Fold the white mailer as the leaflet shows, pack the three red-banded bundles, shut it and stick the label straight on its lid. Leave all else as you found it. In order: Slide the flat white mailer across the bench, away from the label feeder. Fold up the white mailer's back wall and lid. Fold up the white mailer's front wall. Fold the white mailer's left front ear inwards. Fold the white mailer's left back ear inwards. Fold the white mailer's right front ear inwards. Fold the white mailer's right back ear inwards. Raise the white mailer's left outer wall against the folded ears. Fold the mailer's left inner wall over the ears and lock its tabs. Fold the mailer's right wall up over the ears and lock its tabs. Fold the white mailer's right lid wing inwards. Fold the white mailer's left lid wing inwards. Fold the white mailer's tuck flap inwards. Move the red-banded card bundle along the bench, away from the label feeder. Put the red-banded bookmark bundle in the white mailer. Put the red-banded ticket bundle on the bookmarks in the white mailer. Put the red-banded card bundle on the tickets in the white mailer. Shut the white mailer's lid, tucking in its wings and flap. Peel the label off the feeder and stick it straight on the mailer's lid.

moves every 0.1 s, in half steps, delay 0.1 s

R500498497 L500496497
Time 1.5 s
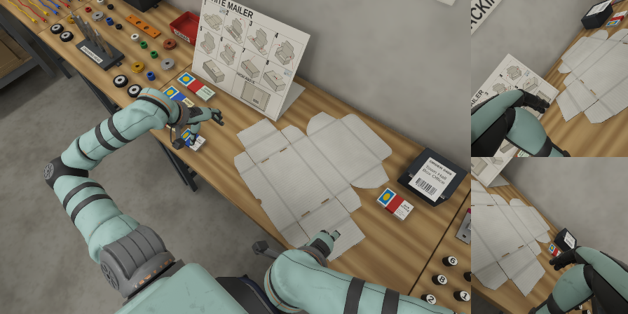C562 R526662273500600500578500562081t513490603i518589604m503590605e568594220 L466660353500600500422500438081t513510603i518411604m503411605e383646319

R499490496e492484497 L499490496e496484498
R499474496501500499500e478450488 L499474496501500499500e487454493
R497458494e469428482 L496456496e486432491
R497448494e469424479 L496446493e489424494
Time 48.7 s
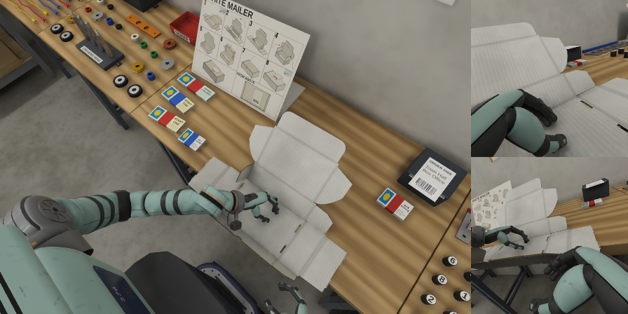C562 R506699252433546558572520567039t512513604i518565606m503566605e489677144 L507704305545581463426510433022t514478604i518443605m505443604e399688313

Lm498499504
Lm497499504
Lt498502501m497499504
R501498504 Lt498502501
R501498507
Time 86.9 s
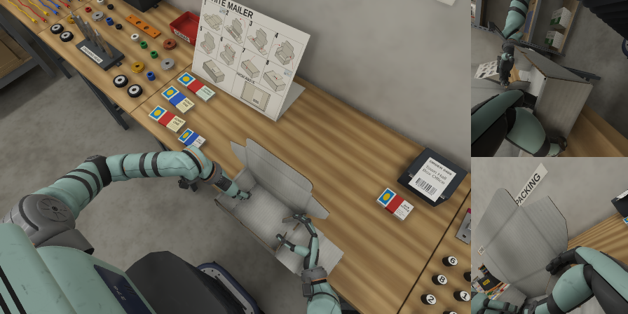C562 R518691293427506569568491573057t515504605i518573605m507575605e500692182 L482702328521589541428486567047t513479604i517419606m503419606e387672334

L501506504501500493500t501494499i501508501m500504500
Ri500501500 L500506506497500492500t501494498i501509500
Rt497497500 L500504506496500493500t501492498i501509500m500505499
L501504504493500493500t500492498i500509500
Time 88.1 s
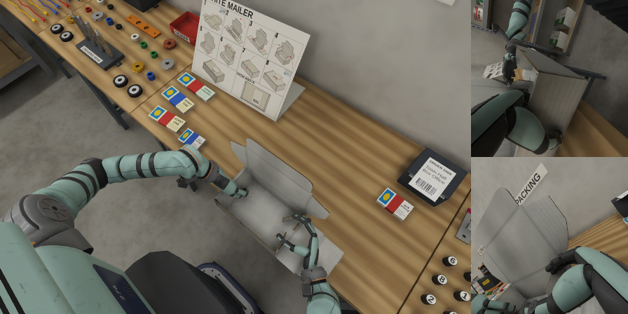C562 R518691293428506569568491573055t516506605i518571605m507576605e500692182 L482703329529588537427495568026t513470602i517432606m503432604e383673332

Rt497497499 Lt503479492i500511499m500505500
Rt497496499i500503500 Lt503478491i500512499
Lt503478490i500512498
Lt503477489i500513498
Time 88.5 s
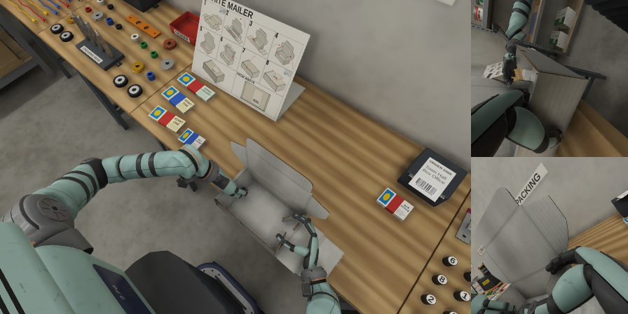C562 R518691293428506569568491573057t516504605i518573605m507576605e500692182 L482702329529588537427495568023t513469603i517433606m503435604e383673332

Lt503476488m500504499
Rt496497500 Lt503475488i499513498
Lm500504499
Rm496499500 Li500514498
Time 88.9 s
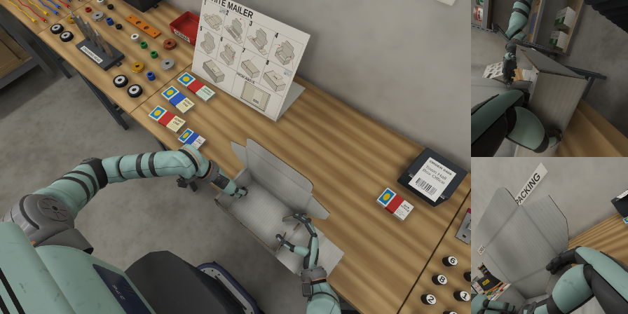C562 R518691293428506569568492573060t516503605i518574605m507576605e500692182 L482703329529588537427495568022t513469603i517433605m503435604e383673332

Rt496499500
Rt497502500i500498500m497498500
Rt497505500i500497500m497497500
Rt497505500i500496500
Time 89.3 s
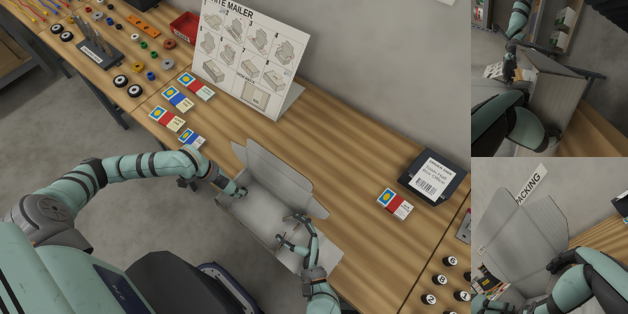C562 R518691293428506569568492573060t516503605i518574605m507576605e500692182 L482703329529588537427495568022t513469603i517434605m503436604e383673332

Rt497502500i500498500
Rt497499500i500501500m497498500
Rt497497500
Rt497496500i500503500
L506498494500500500500
hold
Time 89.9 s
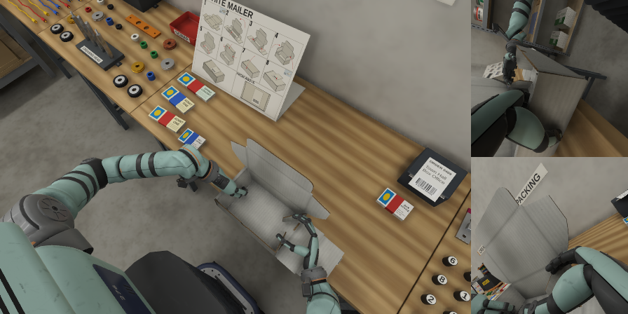C562 R518691293428506569568491573058t516504605i518573605m507576605e499692182 L482703329529588537427495568021t513469603i517434605m503436604e383673332

Rt497502500i500499500 Li499513498
Rt497506500i500496500m497496500 L504498496
Rt497510499i499493500m497495499
Rt497507499i500495500
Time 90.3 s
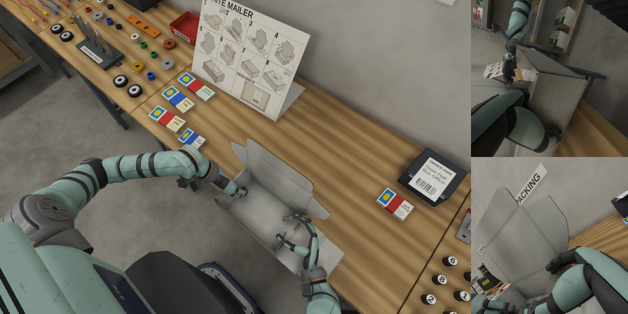C562 R518691293428506569568491572057t516505606i518573605m507577605e500692182 L482702329529588537427495568021t513468603i517434605m503436604e383673332

Rt497500500i500501500m496497500 Lt504476488
Rt498495500i500504500
Rt498493500m497498500
Rt498494500i500503500m497498500
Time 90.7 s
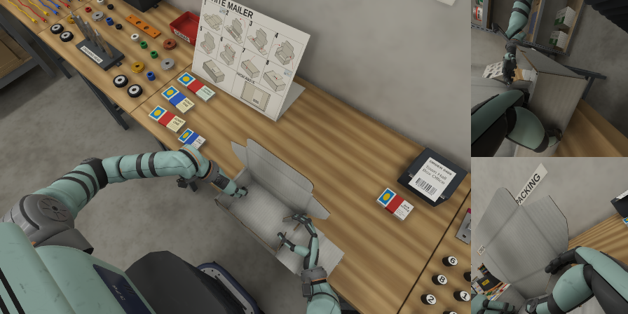C562 R518691293428506569568491572051t515509605i518570605m507576605e499692182 L482702329529588537427495568021t513468603i517434605m503436604e383673332

Rt497494500i500503500
Rm497499500 Lm501504499
hold
Rt497500499i500499500m497497500
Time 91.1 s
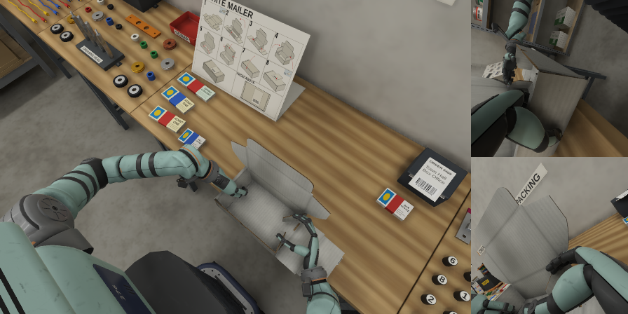C562 R518691293428506569568491572058t516505606i518574606m507576605e500692182 L482703329529588537427495568021t513468603i517434605m504436604e383673332

Rt497505500i500495500m497496500 Lt503476488m500504499
Rt497509500i500493500m497494500
Rt497505500i500496500m497495500
Rt497499500i500501500m496496500
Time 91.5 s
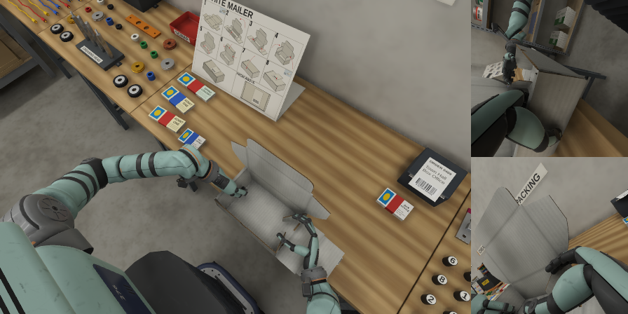C562 R518691293428506569568491572052t516508606i518570606m507577605e500692182 L482703330529588537427495568020t513468603i517435605m504436604e383673332

Rt497495499i500504500m496497500
Rt497494499i500504500m496498500
Rt497493499i500504500
hold
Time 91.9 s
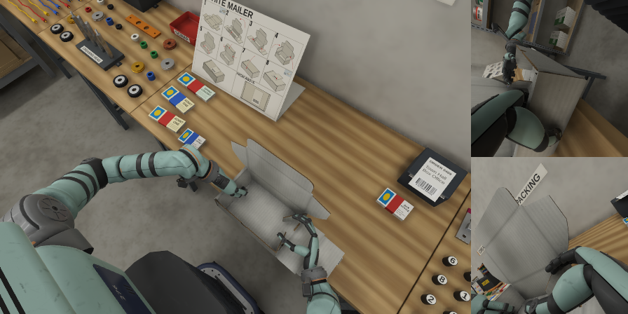C562 R518691293428506569568491572053t516508605i518572606m507576605e499692182 L482703330528588537427495568019t513467603i517435605m504437604e383673332

Rt497494500m497499500
Ri500501500
Li500511498
hold
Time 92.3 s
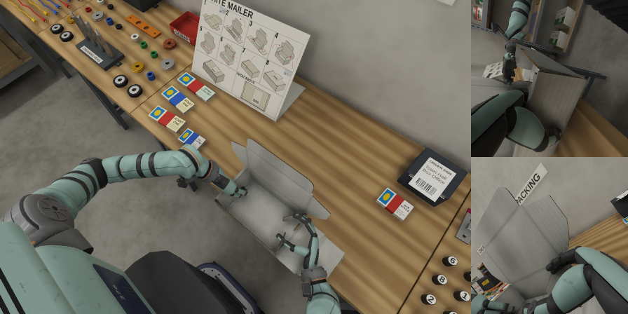C562 R518691293428506569568492572059t517504605i518574606m507577605e500692182 L482703330528588537427495568019t513467603i517435605m504437604e383673332

Rt496502500i500498500m497496500
Rt496507500i500495500m497495500
Rt496509500i500493500m497494500
Rt496505500i500496500
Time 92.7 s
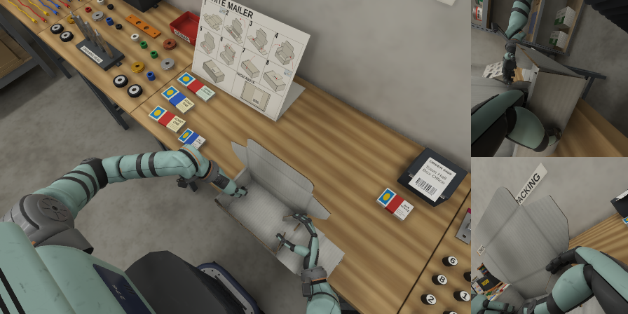C562 R518691293428506569568492572056t517506606i518572606m507577605e500692182 L482703330528588537427495568018t513467602i517436605m504437604e383673332

Rt497499500i500501500m497496500
Rt497495500i500503500
Rt498494500i500504500m496497500
Rt498494499i500503500m496498500 L503498497
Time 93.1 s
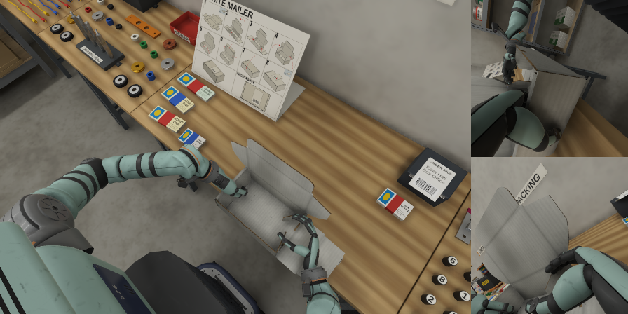C562 R518691293428506569569491572052t515509606i518570606m507577606e499692182 L482703330528588537427495568018t513467602i517436605m504437604e383673332

Rt497494499i500503500 L500498503499502499500
Rt497497499i500501500 L499498504497504497500t503478489m500504499
L499496504496502496500t503476489i500515497m500508498
Rt496497500i500501500 L497496503496500496500t503478489m500509497
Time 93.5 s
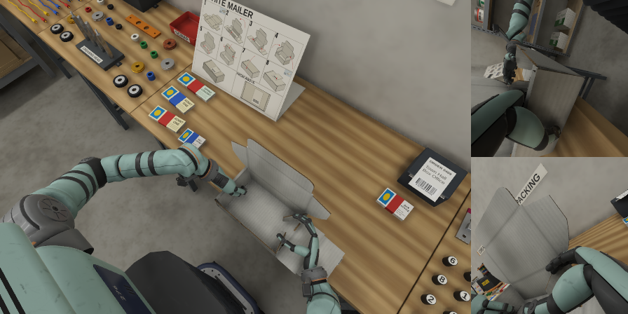C562 R518691293428506569568491572057t517506605i518573606m507577606e500692182 L482703330530588536428496569015t514464601i517436605m504437604e382673332

Rt496496500 L499496501496500496500i500516496m500509497
Lt503480489m500509497
hold
Rt496502500i500497500m497497500 Lm500507498
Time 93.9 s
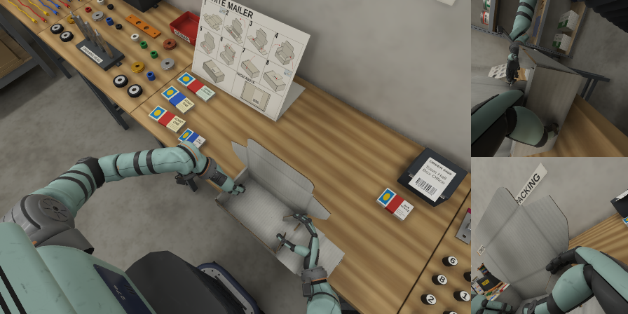C562 R518691293428506569568491572058t517505606i518574606m507577606e500692182 L481703331531589534428499569006t514460601i518442604m504441603e381672332

Rt497506500i500495500m497495500 Lt502480489i499509498
Rt497507500i500494500 Lt502479489m500507498
Rt497505500i500497500
Rt497499500i500501500m496496500 L503496497501500499500
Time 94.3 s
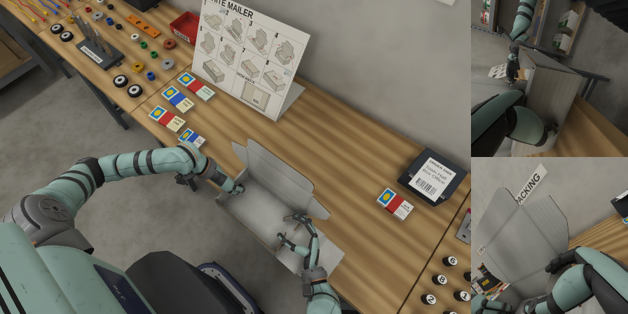C562 R518691293428506569568491572052t516509606i518570606m507577606e500692182 L481703331531589534428499569004t514459601i517443604m504442603e381672332

Rt497495500i500504500m496497500 L506496497511500494500t503480489
Rt497494500i500504500 L508498497524500490500t502481490i500509498
Rt497494499i500503500m496498500 L511498497528502486500i500508498m500506498
Rt497497499i500502500 L511496497528502480500e490528465
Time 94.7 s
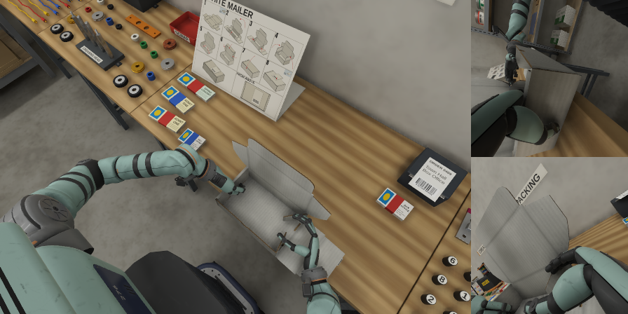C562 R518691293428506569568491572054t516507606i518572606m507577606e499692182 L481702332534585541427495569004t514459602i517443605m504443603e380674331

R497506500497498500500t497502499i500498500m497496499 L510496496527502479500t502480489i500507498e486530460
Rt497506500i500496500m497495500 L508500494527504482500t500479488i500506498e486526460
Rt497503500i500498500m497496500 L508508494521504487500i500505499m500503499
Rt497500500i500501500 L508516494513502493500t496479488i500504499
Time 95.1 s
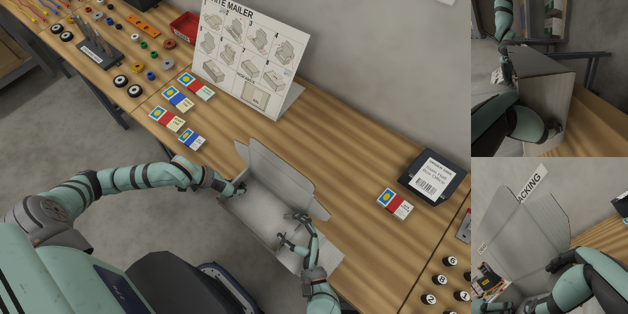C562 R518691293428507569568491572053t516509605i518571606m507578605e500692182 L483701332543571555428491568005t518462603i517445604m504445602e378678324

Rt497497500i500503500m496497500 L508518497507502496500t498478488i500508498m500500501
Rt498496500i500503500m498501500 L506514500i500509497
Rt498495500i500503500
Rt498496499 L504512501
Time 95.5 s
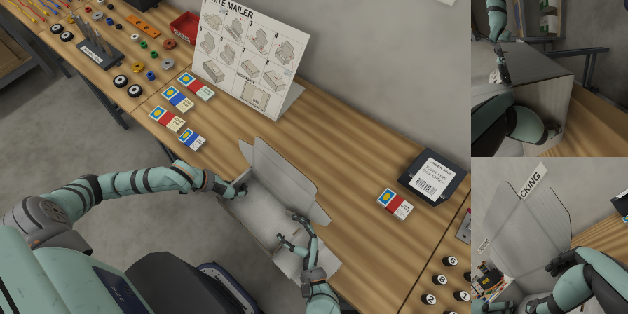C562 R518692292428507569568492573051t515509605i518573606m504573605e499692182 L484702331543569558428488568005t516462603i518445604m504444603e378680323

Rt498496499i500502500m499503500 Li500507498
Rt498496499 L506514500t500483492i500504499m500499500
L507516501t499486493i500502499
R501500501t498495500 L508518503t499488495i500501500m500498501
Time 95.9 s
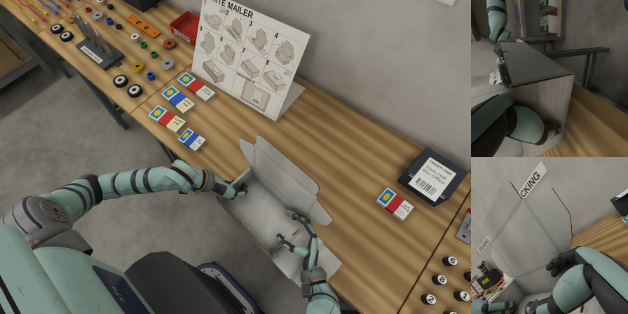C562 R518692292428507569568492573054t515508605i518575606m504574606e500692182 L484702331543569558428488568005t516462603i518445604m504444603e379680323

L507520504t499489495i499500500m500498501
L507520504t499489495i500499500
Lt499490496
Li500499500m500499500
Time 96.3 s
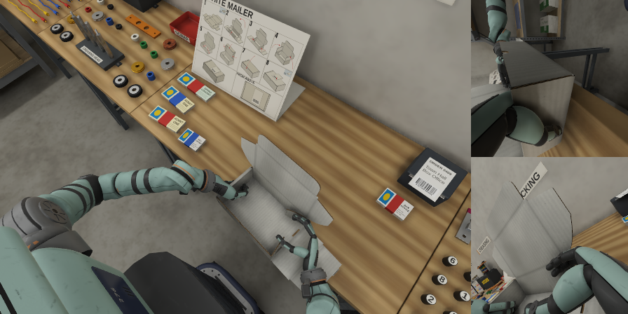C562 R518692292428507569568492573056t514506605i518575606m503574606e500692182 L484702331543569558428488568008t514464604i517445604m504442604e379680323

L507518507t500490496
Li500499500m500499500
L506516506t500492497i500498501m500499500
R501500504500502500500 L506512506t499503500i500496501m500497501
R500500503 L504508504t499516501i500493501m500495501
L504504504t499520501i500493501m500495501
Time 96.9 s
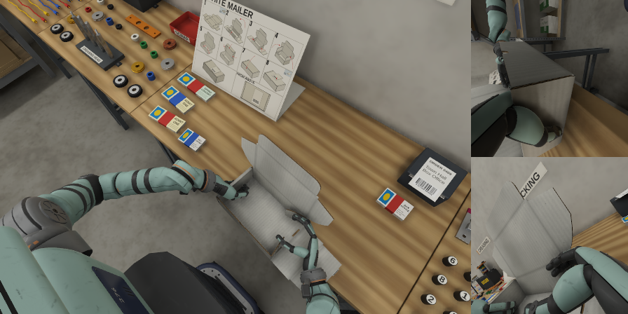C562 R518692292428507569569492572056t515506605i518575606m503574606e499692181 L484702331543569557428488568012t514465604i517442605m504440605e379680323

L501494504t499521500
L499478501t499516499
L496462496t500508499
L492448492t500501500
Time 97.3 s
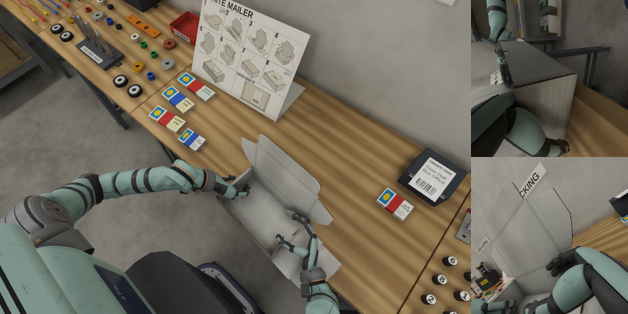C562 R518692293428507569569492572057t515506605i518575606m504574606e499692181 L485700331545568558428489569039t512487605i517436606m504436605e379680323

L490438490t500497501
L490430487e510486521
L492440489t500498500e510488518
L494468494
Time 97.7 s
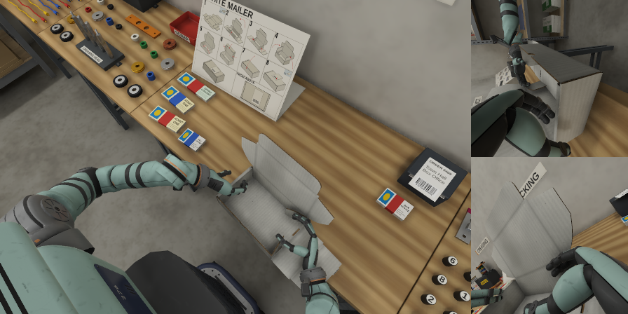C562 R518692293428507569569492572057t515506605i518575606m503574606e499692181 L483688329546567559428489569040t512488605i517435606m504436605e379677327

L499490499
hold
hold
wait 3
L497498497
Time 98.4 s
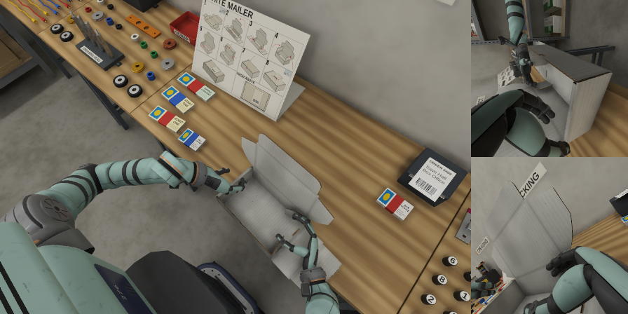C562 R518692293428507569569492572057t515506605i518575606m503574606e499692181 L482684329546567559428489569039t513487604i517435606m504436605e380676329

hold
hold
hold
L506496492487490499500t500495500i500506500m500505500
L510494487475482500500
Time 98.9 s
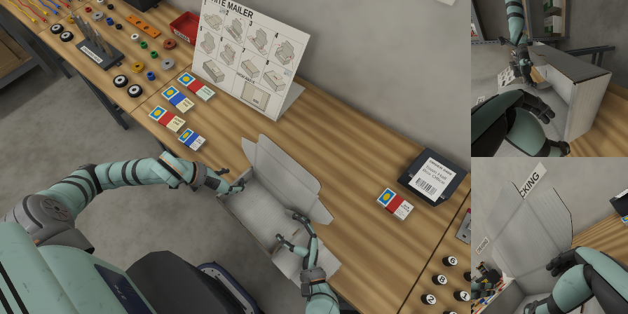C562 R518692293428507569569492572057t515506605i518575606m503574606e499692181 L482684329546567559428489569039t513487604i517435606m504436605e380676329

L511494486469478500500t500495500i500506500m500506500
L511494486469478500500t500496500m500504500
L510494484470478499500t500498500m500501500
L510494484470478499500t500494499i500505499m500502499
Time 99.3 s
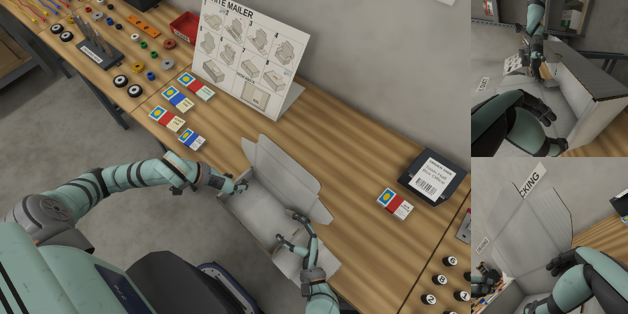C562 R518692293428507569569492572057t515506605i518575606m503574606e499692181 L484683325538578549418503558028t513482605i517442606m504442606e385679326

L511494486470478499500t500498500i500501500m500501500
L511494486470478499500t500496499i500503499m500502499e525518480
L510496484470478499500t500500501i500498500m499500500e524518479
L510496484469478500500e521514479
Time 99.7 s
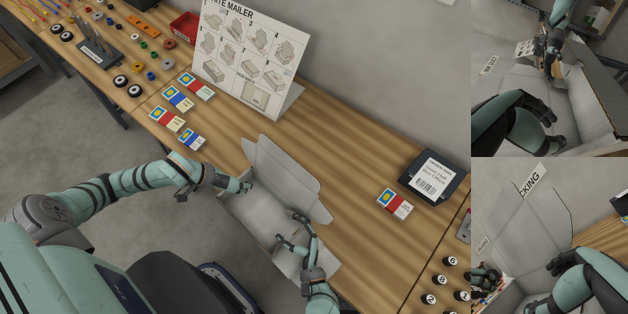C562 R518692293428507569569492572057t515506605i518575606m503574606e499692181 L487683322531588536410515541022t513478604i517445605m504443605e390682323

L510494487469478500500t500501500m500499500e520512480
L510496487470478499500
L510498487470478499500
L510498487472478500500
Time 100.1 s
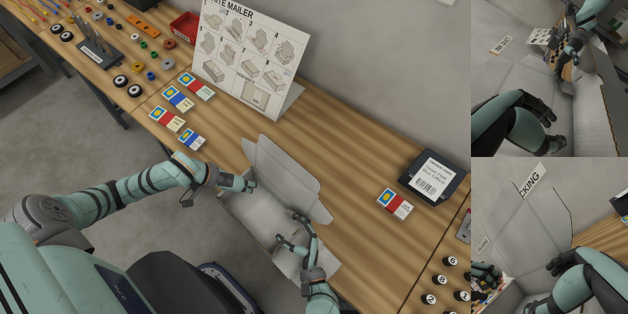C562 R518692293428507569569492572057t515506605i518575606m503574606e499692181 L489683319527594519405523521023t513478604i517443605m503443605e394685318

L511498486470478499500
L510500487470478499500
L511504489470478499500
L511508489470478499500
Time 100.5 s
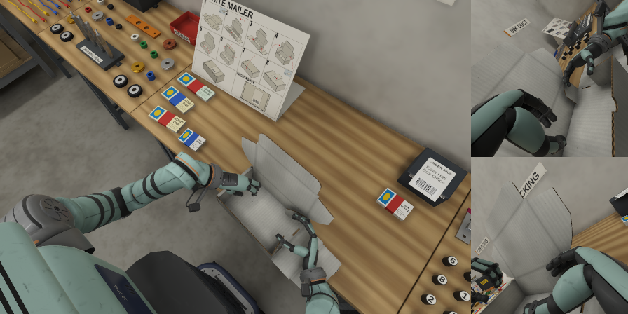C562 R518692293428507569569492572057t515506605i518575606m503574606e499692181 L491683316525597501403525499023t513478604i517443605m504443605e398688313

L513510490470478499500
L514514492470480499500
L516522493470480499500
L516528496469478500500e501510476
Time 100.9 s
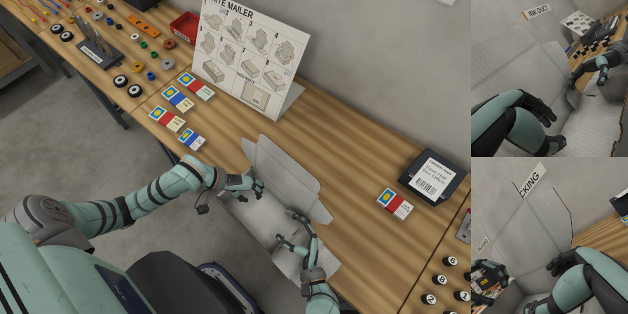C562 R518692293428507569569492572057t515506605i518575606m503574606e499692181 L495686313527595483405523477023t513478604i517443605m504443605e400690307

L517532497469478500500e496506487
L517536497470478499500e496506484
L518540499472478500500e493504490
L517542497473478499500e494502492
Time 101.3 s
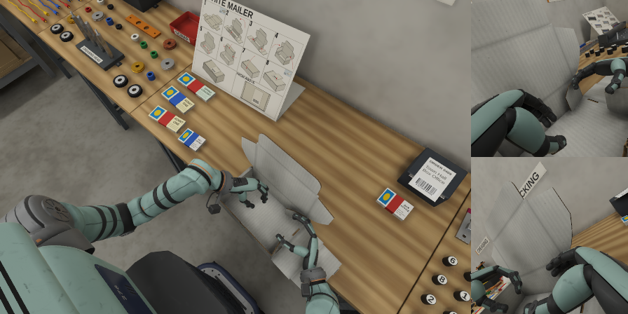C562 R518692293428507569569492572057t515506605i518575606m503574606e499692181 L499693312532589466411516457023t513478604i517443605m504443605e400692303

L513538499479484499500
L507534499487490499500
L503530497
L499526499
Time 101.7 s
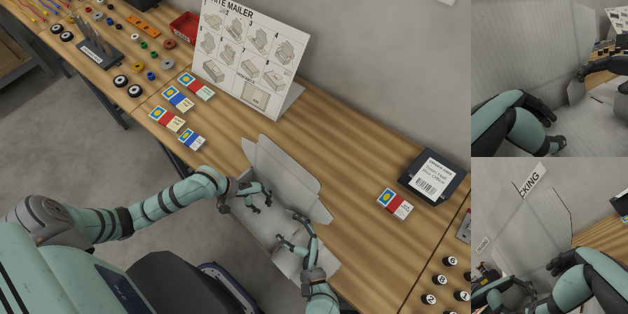C562 R518692293428507569569492572057t515506605i518575606m503574606e499692181 L502702311537582456417508445023t513478604i517443605m504443605e399693300

L496520499
Lm499497502
L499518499499500504500t499495499i500503499m499499501
Lt500490498i500507498m499502501
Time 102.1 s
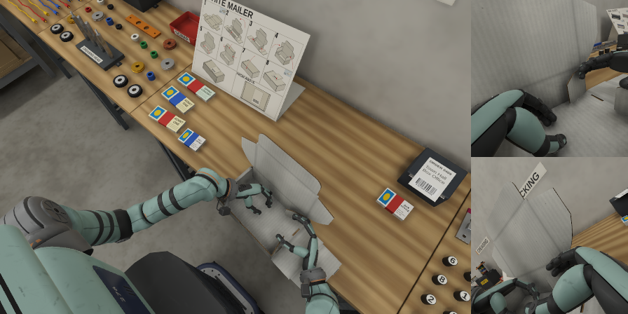C562 R518692292428507569569492572056t515506605i518575606m503575606e499692181 L502704311538582457417510444022t514477604i517443605m505442603e398693300

R501496499 Lt500484496i500510497m499504501
R510482484500502500500t497495499i500502500m500503500 Li500508498
R520468466500506500500t498492500i500505500m500506500 Lt500493498i500504499
R530472439501512499500t499492500i500507500m500507500 Lt499514504i500491503m499501503
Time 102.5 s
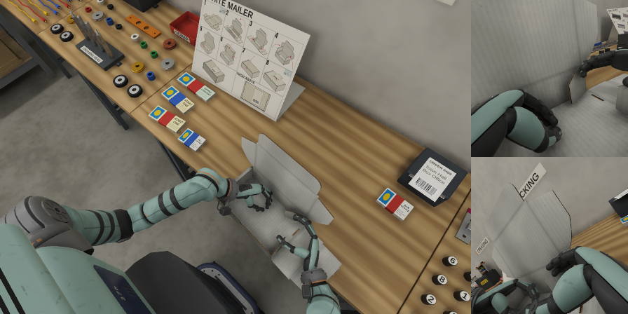C562 R519691291429507570569493572059t514504605i518576606m503575606e500692180 L503704311538582457417509444004t514464601i517452602m505443602e399693299

R533490417503516494500t500494500m500506500 Lm498500504
R521504428503514492500t500497499
R507504467501508496500 Lt499509502m498500505
Lt498507501m498500505
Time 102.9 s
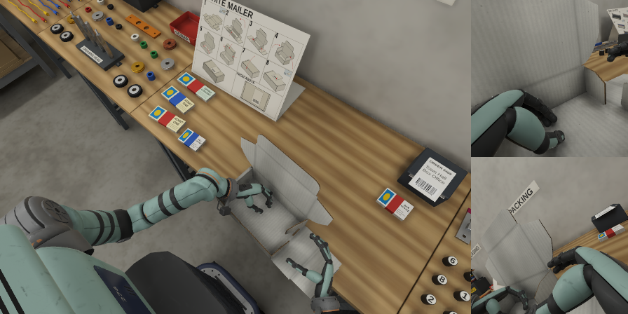C562 R525688276436509577576489564074t513496605i518583606m503583606e495690168 L503704311539582457418510444018t514474604i517444605m505443603e399693300

L499518499t498506501m497500505
Lt498505500
L501498501500500500500
hold
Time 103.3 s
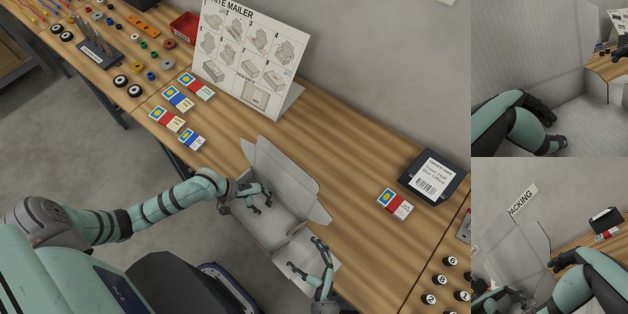C562 R525688276437509577576489564074t513496604i518583606m503583606e494690167 L502703312539581457418510444023t513479605i517443605m504444605e399693300

L500504500t500499500m497497502
Lt500497500
Lm498495501
R500498497 Lm499495501
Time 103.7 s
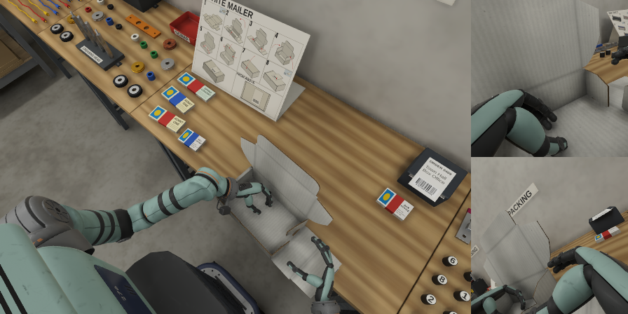C562 R525688276437509577576489564074t513496604i518583606m503583606e494690167 L503703312540581457418511444024t512480605i517443605m502446607e399693300

R499510470501506493500 L499508501t500499500m499495501
R499524436506514483500 L497512500499500504500m499495501
R497528418507516479500 L494516500499500507500m499494502
R496532414506516477500 L494518500m499494502
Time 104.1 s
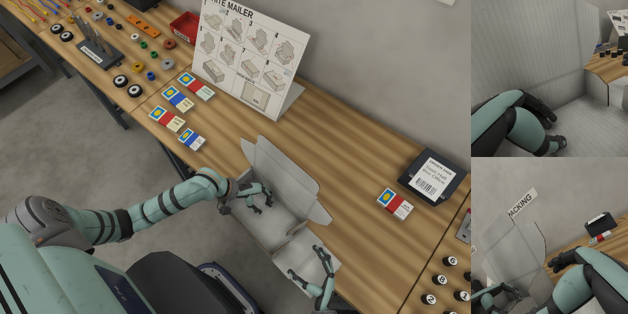C562 R526691269442511580579483559074t513496604i518583606m503583606e487690164 L503703311539581457418510444022t512478605i517443605m503445605e399693300

R496538414507518476500 L496520501m499494502
R496546414507518476500e425488487
R496560431506516477500e449492497
R500574455506512483500 Lm498496503
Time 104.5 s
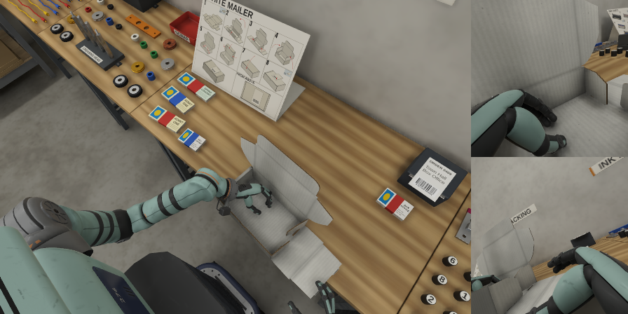C562 R525700249455516588581466547074t513496604i518583606m503583606e469688160 L502703311539582457418509444023t513478605i517443605m504442604e399693300

R501572493503508492500 Lt500501500
R501556530 Lm498497504
R503530551499500499500
R501504561 Lt499501500m498497504
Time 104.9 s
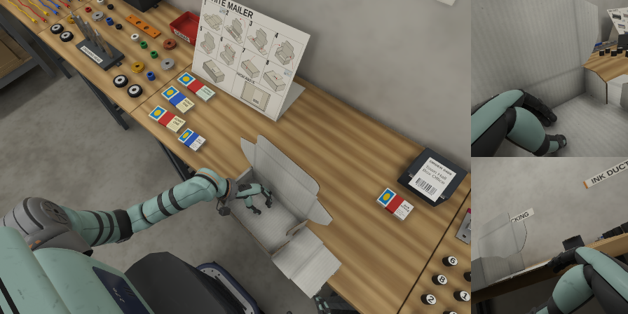C562 R525715246463516591581458540076t513496604i518585605m503583606e465690166 L502703311539582457418510444023t513478605i517443605m504442604e398693300

R503472545496498496500 L499518501497502506500
R500444520493496490500e510492470
R494430508492494489500e518484448 Lm497496504
R487428510493494490500e517482449
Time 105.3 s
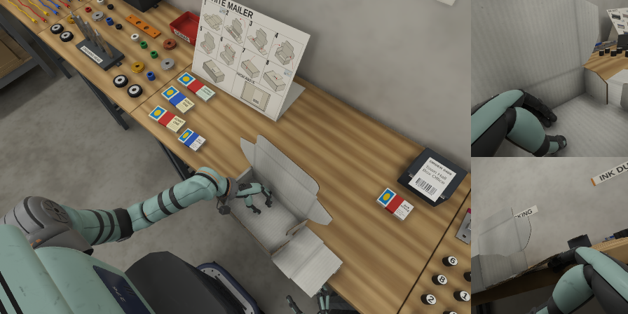C562 R525710255462520590579456543074t513496604i518583606m503583606e467691168 L502703312538582456417509445023t512479605i517443605m504443604e399693300

R476432510494494489500i500500499
R465438510494494489500 L500518500499500504500m497496504
R458444517496494490500i501501499
R456450527497494489500
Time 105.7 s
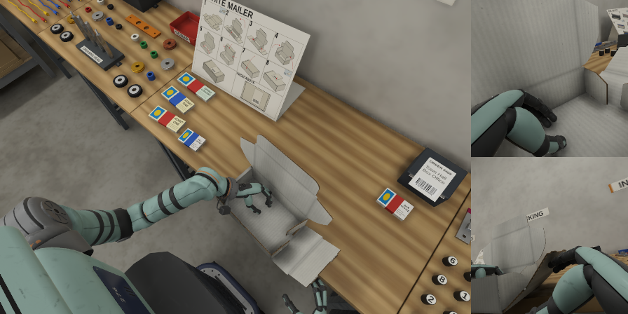C562 R520696256460529587573452549074t513496604i517582605m503583606e469687158 L502703312538582457417509444023t512479605i517443605m504443605e399693300

R459458538496494487500
R462464549494494489500
R465476555493492487500i501500501 Lm497495504
R467486555492490483500i501500501
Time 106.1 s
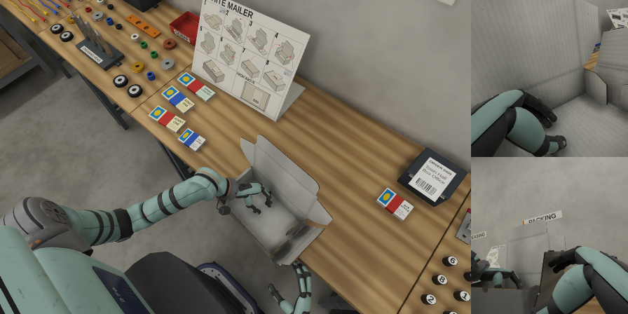C562 R510687264460536584566448554075t513496604i517583605m503583606e471686156 L502703312539582457417510444023t512479605i517443605m503443605e399693300

R479496544490486479500
R493500530489482475500e544510518
R503502520489480472500i500499500
R508504517487480470500 Lm498494504
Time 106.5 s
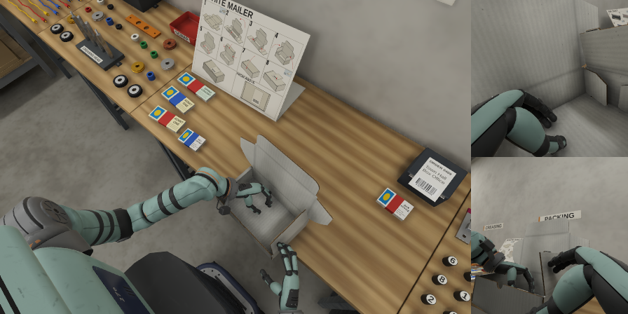C562 R505686272458548577552443564075t513496604i518584606m503583606e480688160 L502703312539582457417510444023t512479605i517443605m503443605e399693300

R508506517487482470500 Lm498494503
R507506516487482470500
R507506518484484470500
R507508521484486470500
